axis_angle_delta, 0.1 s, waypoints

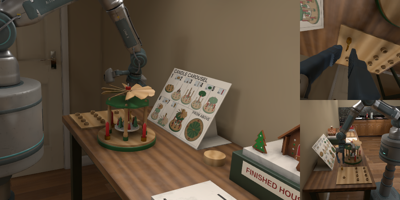R 642 56 85, 6 33 -94, -98 18 0, 22. Base. Camera -234 -1080 481, 64 72 -25, 75 -66 5

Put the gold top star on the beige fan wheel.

position: 0.8 1.2 -3.8; rotation: 0.32 -0.26 -0.91 1.1
base: 0.1 -0.1 0.0
